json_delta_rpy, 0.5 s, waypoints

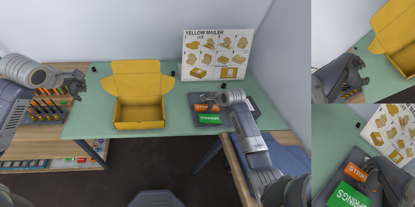R 564 -300 784, -1 0 -100, 100 -1 -1, 35, tips 16 22 124, 21 72 125, 4 72 125, -12 72 122, -28 70 110. L 506 282 979, 1 1 -100, -100 0 -1, 34, tips 15 -22 125, 21 -71 126, 4 -71 125, -13 -72 122, -27 -74 109. Base. Camera 109 -3 1400, 62 -3 -78, -4 -100 0

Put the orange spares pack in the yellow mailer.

{"right": {"position": {"x": -2.2, "y": 10.7, "z": 78.6}, "rotation": {"roll": 0.0, "pitch": -0.1, "yaw": 0.5}, "grip": 0.22, "thumb": {"thumb_x": 0.4, "thumb_y": 13.5, "thumb_z": -2.8}, "index": {"index_x": -0.2, "index_y": -7.4, "index_z": -1.2}, "middle": {"middle_x": 0.1, "middle_y": -4.2, "middle_z": -1.0}, "ring": {"ring_x": 0.4, "ring_y": -2.5, "ring_z": -0.8}, "little": {"little_x": -0.1, "little_y": -0.2, "little_z": 0.0}}, "left": {"position": {"x": 0.4, "y": -0.8, "z": -0.2}, "rotation": {"roll": 0.4, "pitch": -0.1, "yaw": -0.7}, "middle": {"middle_x": 0.0, "middle_y": 0.7, "middle_z": 0.0}, "ring": {"ring_x": 0.0, "ring_y": 0.7, "ring_z": -0.1}, "little": {"little_x": -0.1, "little_y": -0.1, "little_z": 0.0}}, "base": {"forward": 0.4, "left": -0.5, "turn_left": 0.0}}
